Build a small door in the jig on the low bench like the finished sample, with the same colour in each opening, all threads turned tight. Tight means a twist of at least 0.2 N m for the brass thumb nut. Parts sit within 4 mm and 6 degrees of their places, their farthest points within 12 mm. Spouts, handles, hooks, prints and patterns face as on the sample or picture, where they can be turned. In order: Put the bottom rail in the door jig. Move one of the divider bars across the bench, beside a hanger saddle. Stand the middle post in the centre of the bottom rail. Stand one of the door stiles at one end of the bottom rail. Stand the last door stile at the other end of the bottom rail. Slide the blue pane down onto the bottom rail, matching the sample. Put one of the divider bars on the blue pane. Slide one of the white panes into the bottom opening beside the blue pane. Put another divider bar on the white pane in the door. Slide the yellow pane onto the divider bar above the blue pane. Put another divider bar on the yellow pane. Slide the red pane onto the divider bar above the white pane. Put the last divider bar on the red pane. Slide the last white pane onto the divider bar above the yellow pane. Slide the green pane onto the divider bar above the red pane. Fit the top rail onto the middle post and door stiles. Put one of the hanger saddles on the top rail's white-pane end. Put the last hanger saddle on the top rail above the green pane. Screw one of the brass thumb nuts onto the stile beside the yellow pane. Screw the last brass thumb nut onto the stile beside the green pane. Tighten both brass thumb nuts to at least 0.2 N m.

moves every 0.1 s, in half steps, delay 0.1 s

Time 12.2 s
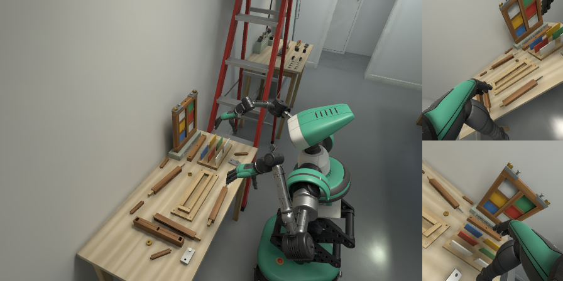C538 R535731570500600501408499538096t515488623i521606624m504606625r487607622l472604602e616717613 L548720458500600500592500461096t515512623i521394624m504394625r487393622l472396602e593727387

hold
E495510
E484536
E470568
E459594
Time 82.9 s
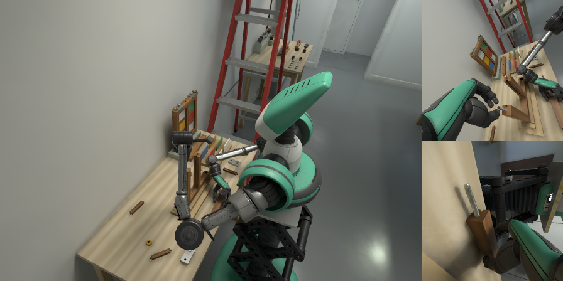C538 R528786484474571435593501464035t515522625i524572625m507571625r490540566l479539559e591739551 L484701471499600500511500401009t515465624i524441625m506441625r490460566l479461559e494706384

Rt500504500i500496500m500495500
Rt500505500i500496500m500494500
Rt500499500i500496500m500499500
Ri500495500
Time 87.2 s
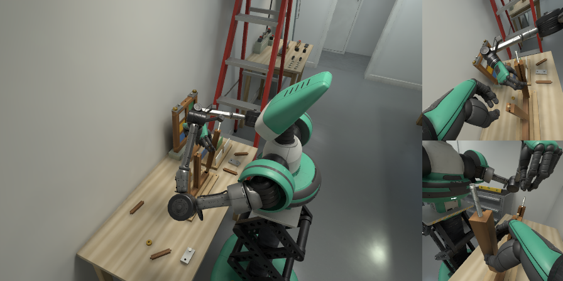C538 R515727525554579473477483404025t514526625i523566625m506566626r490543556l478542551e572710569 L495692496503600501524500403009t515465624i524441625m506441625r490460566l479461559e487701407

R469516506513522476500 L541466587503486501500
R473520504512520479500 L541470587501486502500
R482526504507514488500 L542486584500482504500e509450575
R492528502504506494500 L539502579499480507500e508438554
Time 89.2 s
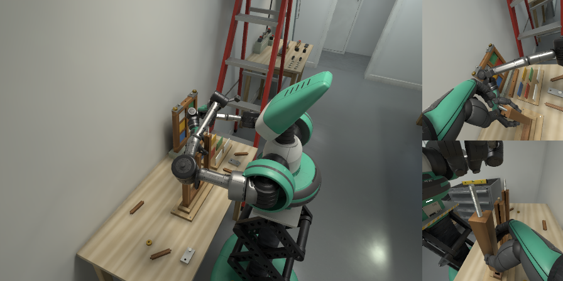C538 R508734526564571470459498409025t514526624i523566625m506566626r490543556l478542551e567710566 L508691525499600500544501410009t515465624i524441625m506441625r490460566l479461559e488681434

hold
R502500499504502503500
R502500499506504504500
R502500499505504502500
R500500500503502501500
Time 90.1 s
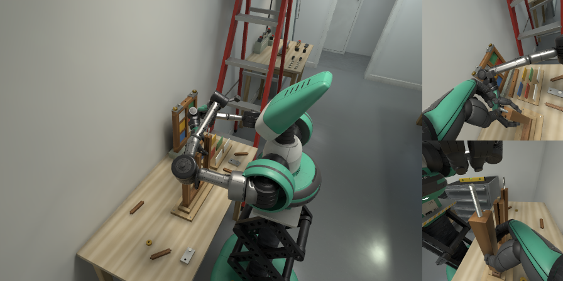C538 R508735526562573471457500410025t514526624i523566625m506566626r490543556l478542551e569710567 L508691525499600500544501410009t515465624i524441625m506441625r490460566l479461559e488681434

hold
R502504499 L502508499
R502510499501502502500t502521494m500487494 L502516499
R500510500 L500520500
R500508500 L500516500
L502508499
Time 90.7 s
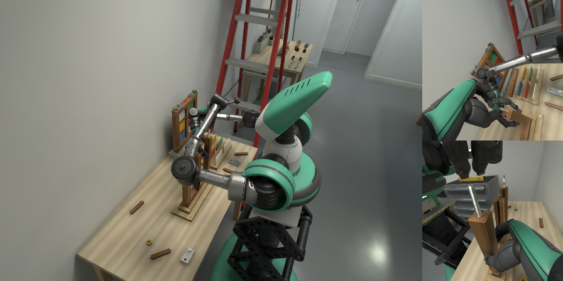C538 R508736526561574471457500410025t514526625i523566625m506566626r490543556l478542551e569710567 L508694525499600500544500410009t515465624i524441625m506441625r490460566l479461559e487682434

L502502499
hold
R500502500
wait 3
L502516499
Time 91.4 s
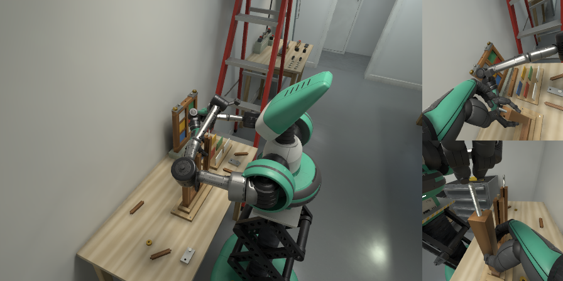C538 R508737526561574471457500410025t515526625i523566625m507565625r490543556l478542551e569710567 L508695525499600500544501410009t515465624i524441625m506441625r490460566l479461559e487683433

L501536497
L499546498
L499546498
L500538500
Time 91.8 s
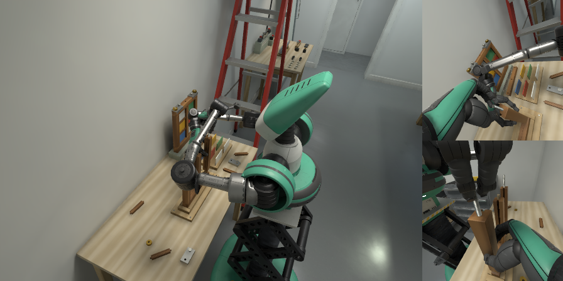C538 R508737526561574471457500410025t515526625i523566625m507565625r490543556l478542551e569710567 L508701525499600500544500410009t515465624i524441625m506441625r490460566l479461559e487687432

Rt500516496i499494499m499491497 L500530500
Rt500505499i500498500m500497499 L500524500
Rt500499500i500501500m500501500 L500522500
Rt500499500i500501500 L498524501
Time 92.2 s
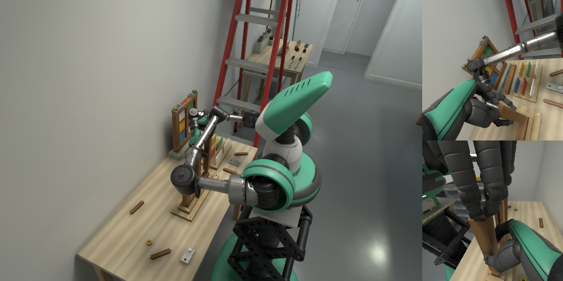C538 R508737526561574471457500410026t515525625i523566625m507566626r490543556l478542551e569710567 L508708525499600500544501410009t515465624i524441625m506441625r490460566l479461559e487691430

R500500500t501499500i500502500m500502500 L498530501t500499500i500499500
Rt501499500i500503500m500502500 L497532499t500494499i500502500m500503499r500500499l500500499
Rt501495500i500506500m500507500r500499501l500499501 L497534499t501488496i499505498m500506497r500500497l500500497
Rt500496499i500504500r500499504 L496536502t502485494i499508497m500508496l501500497
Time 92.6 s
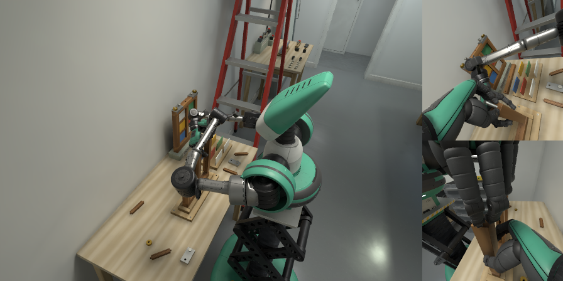C538 R508737526561574471457500410030t515523625i523568625m507568626r490543556l478542551e569710567 L508711525499600500544501410006t515462623i524441625m506442625r490460566l479461559e487692429

Rt500497499l501498505 L496536502t501489496i499506498m500506498r500500497
Rt500500499i500501500m500501499r500499507l501499504 L497536499497500499500t501494498m500502499r500500497l501499498
Rt500501500 L499534498m500501500l501500498
Rr500499505l500499505 Lt500496499i499502500r500500497l500500498
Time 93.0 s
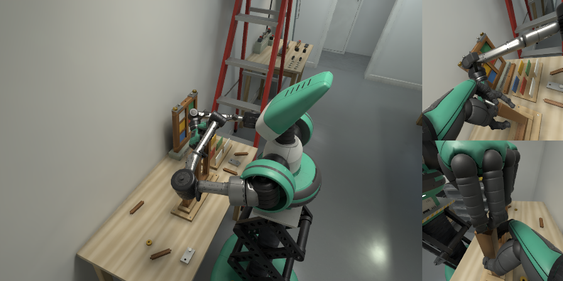C538 R508737526561574471457500410039t515519624i523572625m507574626r490541561l479540555e569710567 L508715525499600501544501410000t516457621i523444623m506447623r490460562l479461556e488694428

Rr500500502 Lt500498500i500501501m500499501r500500497l500500498
Rr500500502l500499502 L497518499t500499500i500500501m500498501l500500498
Rl500500501 L497510499t500501501i500499501r500499498l500499498
L498502501t500503501i500498501m500497501
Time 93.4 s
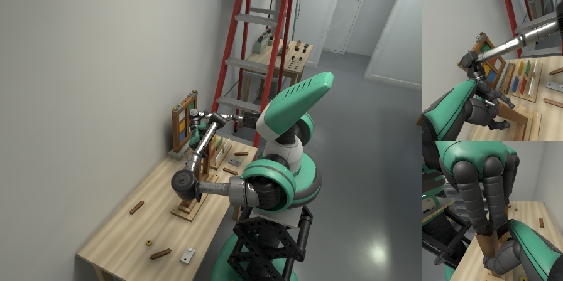C538 R508737526561574471457500410038t515520624i523573625m507573625r490541565l478539559e569710567 L508716525499600501544502410000t516457622i523445624m506447623r490460559l479460553e488695428

L498496501t500504501i500497501r499498500l500499500
Li500498501m500498502r499499502l500500502
L500496500t499503501m500497501r500500503
Lr500501503l500501503
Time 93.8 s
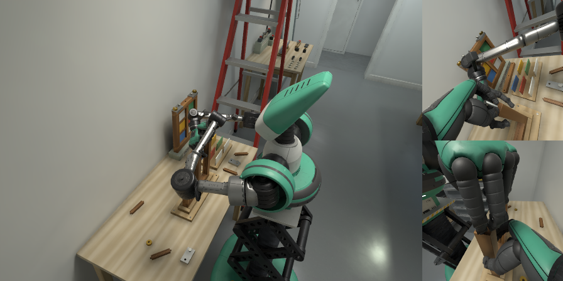C538 R508737526561574471457500410038t515520624i523573625m507573625r490541566l478539559e569711567 L508715525499600500544500410003t516461623i523442625m506445624r490458558l478459553e488694429

Lt499504501i500499500m500497500r500500504l500501504
Lt500503501m500498501r500500504l500500503
Ll500500503
Lr500500502
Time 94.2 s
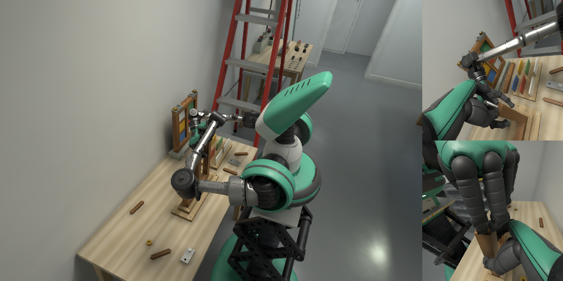C538 R508737526561574471457500410038t515520624i523573625m507573625r490541566l478539559e569710567 L508715525499600500544500410008t515464624i523441625m506442625r490459563l478460557e488694429

hold
Lr500501501l501500501
Lr500501501
L500502500
L500510500
L499518498
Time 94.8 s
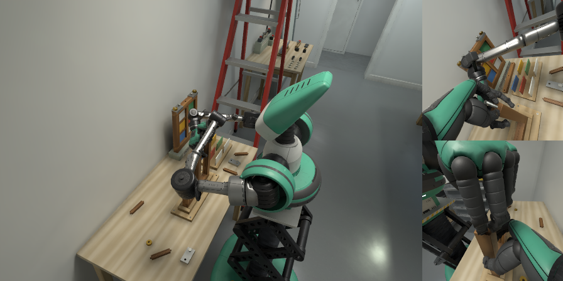C538 R508737526561574471457500410038t515520624i523573625m507573625r490541566l478539559e569710567 L508715525499600500544500410009t515465624i523441625m506441625r490460566l479460559e488694429

L499526498500500500500
L500534500e500510491
L498536501
L496534502t501502501
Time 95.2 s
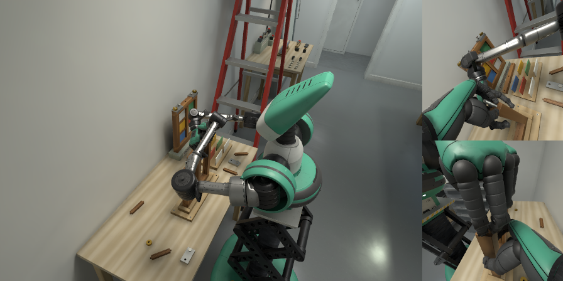C538 R509737526561574471457500410038t515520624i523573625m507573625r490541566l478539559e569710567 L508715525499600501544502410007t514463624i523441625m506441625r490460566l479460559e488694428

L496526502t501503501
L496516502m501500500
L496508502t501503501i501500500
L498500501t501503502
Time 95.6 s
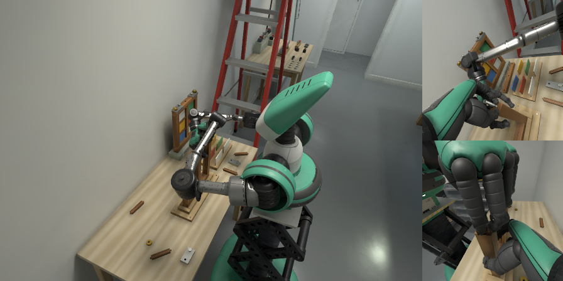C538 R508737526561574471457500410038t515520624i523573625m507573625r490541566l478539559e569710567 L508715525499600500544500410008t514464624i523441625m506442625r490460566l479460559e488694428

L498498501i501500501
Lt501502501
Li499500500m499500500
hold
hold
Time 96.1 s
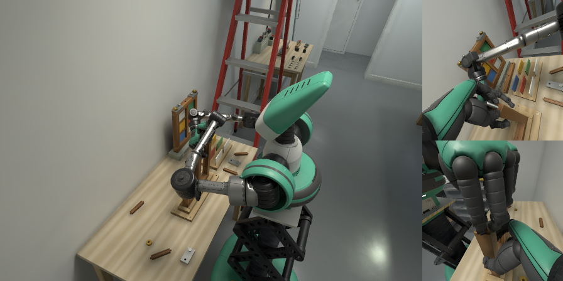C538 R508737526561574471457500410038t515520624i523573625m507573625r490541566l478539559e569710567 L508715525499600500544500410010t516466625i524441625m506441625r490460566l479460559e488694429

hold
Lt500500499
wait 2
Lt499499500
L502502499
L502510499
L502520499
L500530500
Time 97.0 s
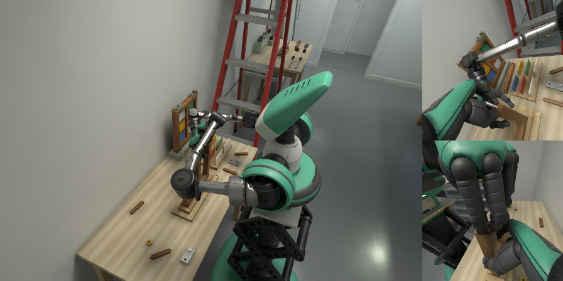C538 R508737526561574471457500410038t515520624i523573625m507573625r490541566l478539559e569710567 L508715525499600500544501410009t515465624i523441625m506441625r490460566l479460559e488694428

L498538501
Lt501502501
Lt502502501i501501500
L496528502
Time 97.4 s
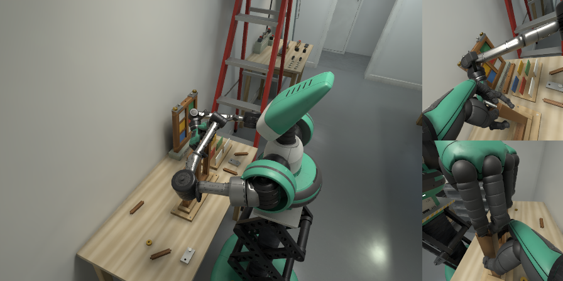C538 R509737526561574471457500410038t515520624i523573625m507573625r490541566l478539559e569710567 L508715525499600501544502410008t514464624i523441625m506441625r490460566l479460559e488694428

L496518502
L498508501t502503501
L500500500
hold
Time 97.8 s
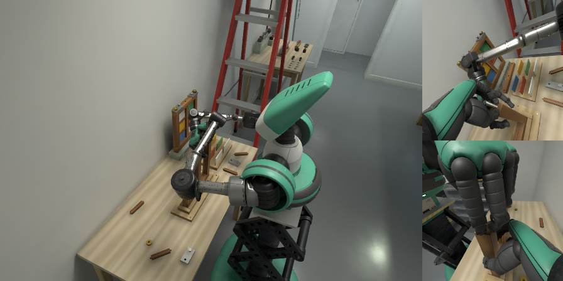C538 R508737526561574471457500410038t515520624i523573625m507573625r490541566l478539559e569711567 L508715525499600500544500410008t515465624i524442625m506441625r490460566l479460559e488694429

L500500500
hold
L500500500t500500501
hold
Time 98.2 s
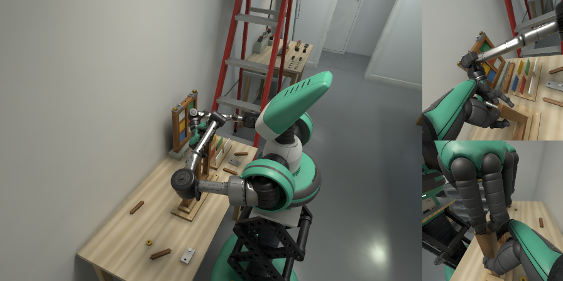C538 R508737526561574471457500410038t515520624i523573625m507573625r490541566l478539559e569710567 L508715525499600500544500410010t516466625i524442625m506441625r490460566l479460559e488694429

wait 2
Lt499500500
hold
Lt499500499
R498500501t500497500i500503500m500503500 L500498500
R489496505503500505500 L500484500
R480494509505500511500 L500464500
R473490513507500514500 L502452499
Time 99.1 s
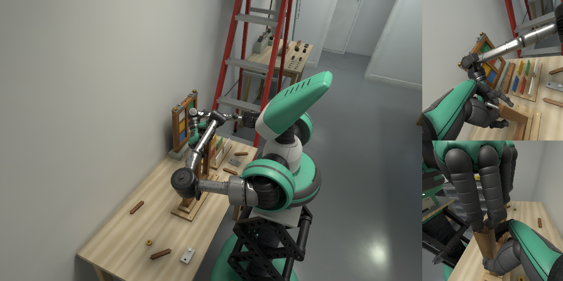C538 R506737527559576472457500410043t515518624i523575625m507576625r490541566l478539559e569710567 L508713525499600500544500410009t515466624i524442625m506441625r490460566l479460559e488693429

R469488515508500516500 L502448499
R471490514508500516500 L500452500e498470510
R478494510506500513500 L501462502
R487496506 L500480500
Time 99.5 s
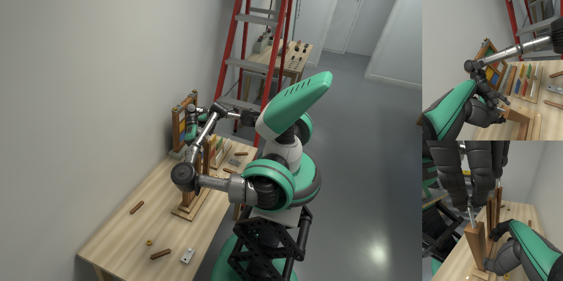C538 R500735530549584477457500410044t515517624i523576625m507576625r490541566l478539559e565707566 L508701525499600500544500410009t515466624i524442625m506441625r490460566l479460559e487687432

hold
hold
hold
R500496500 L500494500
R502482499501500502500e499496489 L502480499501500502500e507500506
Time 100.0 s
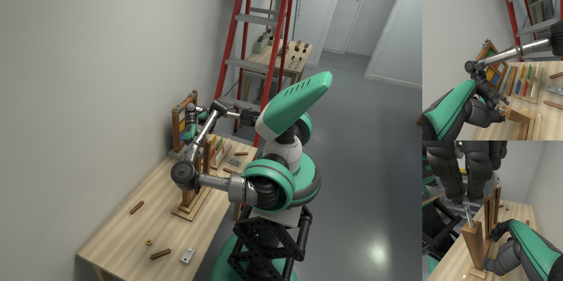C538 R499735531549584477457500410044t515517624i523576625m507576625r490541566l478539559e565707566 L508700525499600500544500410009t515466624i524442625m506441625r490460566l479460559e487686432

R502462499e498488477 L502462499e515494508
R502450499e495476471 L504450498e518480509
R504448498e493472472 L504446498e518474509
R502452499e495468476 L500450500e515474508
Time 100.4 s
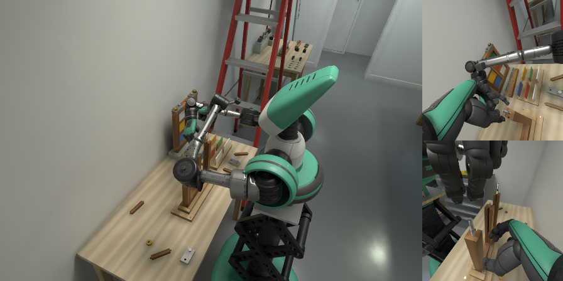C538 R499726531548585477457500410044t515517624i523576625m507576625r490541566l478539559e565704563 L509692525498600500544501410009t515466624i524442625m506441625r490460566l479460559e490684434

R500458500e494466478 L499458503e513474505
R498464501e494468478 L498464501e512476503
R499468498e494470478 L498468501e514482502
R499482498e496478478 L500480500e514492502
